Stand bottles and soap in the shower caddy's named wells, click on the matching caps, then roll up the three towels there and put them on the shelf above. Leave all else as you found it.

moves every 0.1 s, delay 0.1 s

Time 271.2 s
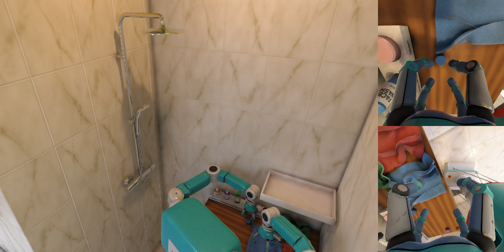C530 R605792446500600500401500513081t500453623i547500623m500547623r453500623e618728374 L602822514500600501527501404043t500529623i528500623m500472623r471500623e542768556

L499507497
L498502498
hold
hold
L498501500
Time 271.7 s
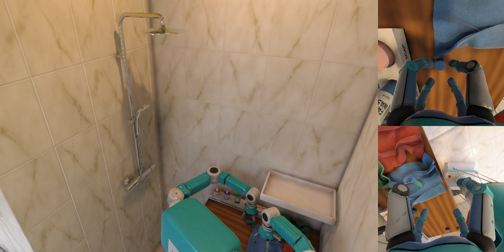C530 R605792446500600500401500513081t500453623i547500623m500547623r453500623e618728374 L603825513501600501527500404043t500529623i528500623m500472623r471500623e542770555

L498504501
L498508501
L498511501
L498512500
L498512500
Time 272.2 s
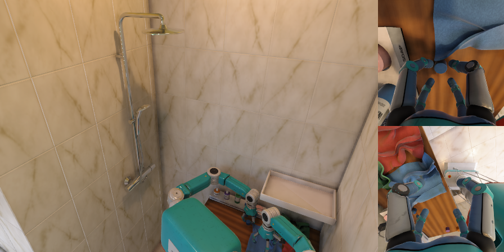C530 R605792446500600500401500514081t500453623i547500623m500547623r453500623e618728374 L603830514501600501527500404043t500529623i528500623m500472623r471500623e542772556

L498512500
L498511500
L498509499
L498506499
hold
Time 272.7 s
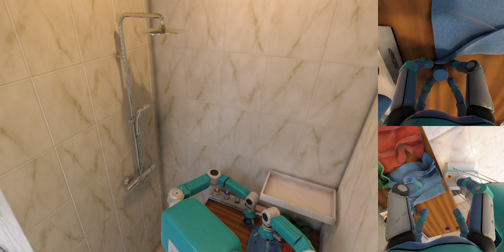C530 R605792446500600500401500514081t500453623i547500623m500547623r453500623e618728374 L603835514501600501527500404043t500529623i528500623m500472623r471500623e542775556

hold
hold
hold
Lt500496500i496500500m500503500r505500500
Lt500495500m500504500r506500500
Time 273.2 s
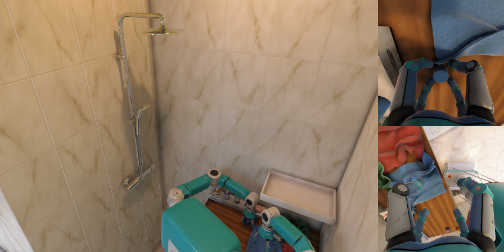C530 R605792446500600500401500514081t500453623i547500623m500547623r453500623e618728374 L603835514501600501527500404042t500528623i528500623m500472623r472500624e542775556

Lt500495500i495500500m500504500
Lt500495500i495500500m500504500r506500499
Lt500495500i495500500m500504500r506500499
Lt500495500i495500500m500504500r506500500
Lt500495500i495500500m500504500r505500500
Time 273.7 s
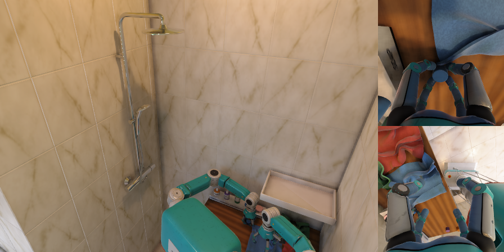C530 R605792446500600500401500514081t500453623i547500623m500547623r453500623e618728374 L603835514501600501527500404028t500520623i522500623m500478623r480500623e542775556

Lt500495500i500500499m500502500r499500500
Lt500493497i489500496m500510497r510500496
Lt500481490i473500485m500527486r527500485
Lt500473481i462500472m500538472r538500471
Lt500472479i461500468m500540468r540500467
